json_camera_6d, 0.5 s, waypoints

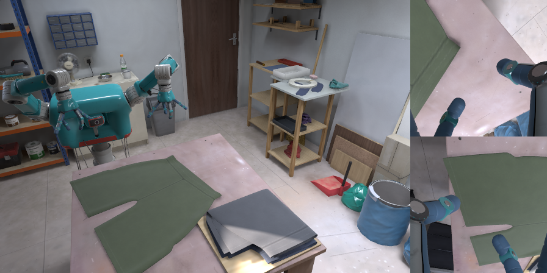R -564 -39 1193, 16 93 33, 94 -4 -34, 50, tips 0 -33 123, 96 0 108, 0 30 123, -97 0 108. L -184 -110 1370, 4 88 48, -45 -41 79, 50, tips 0 33 123, 96 0 109, 0 -30 123, -96 0 108. Base. Camera 1659, -4 -87 -48
{"right": {"position": [-0.564, -0.039, 1.193], "rotation": [0.305, -0.365, 0.880, 0.939, -0.040, -0.342], "gripper": 0.050, "thumb": [0.000, -0.033, 0.123], "index": [0.096, 0.000, 0.108], "middle": [0.000, 0.030, 0.123], "ring": [-0.097, 0.000, 0.108]}, "left": {"position": [-0.184, -0.110, 1.370], "rotation": [-0.894, 0.246, -0.375, -0.447, -0.414, 0.793], "gripper": 0.050, "thumb": [0.000, 0.033, 0.123], "index": [0.096, 0.000, 0.109], "middle": [0.000, -0.030, 0.123], "ring": [-0.096, 0.000, 0.108]}, "base": [0.000, 0.000, 0.000]}

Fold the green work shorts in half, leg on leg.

{"right": {"position": [-0.560, 0.038, 1.212], "rotation": [0.503, -0.377, 0.778, 0.858, 0.108, -0.503], "gripper": 0.042, "thumb": [0.000, -0.029, 0.123], "index": [0.096, 0.000, 0.108], "middle": [0.000, 0.029, 0.123], "ring": [-0.096, 0.000, 0.108]}, "left": {"position": [-0.190, -0.037, 1.367], "rotation": [-0.892, 0.246, -0.379, -0.450, -0.413, 0.791], "gripper": 0.043, "thumb": [0.000, 0.029, 0.123], "index": [0.096, 0.000, 0.108], "middle": [0.000, -0.030, 0.123], "ring": [-0.096, 0.000, 0.109]}, "base": [0.000, 0.000, 0.000]}
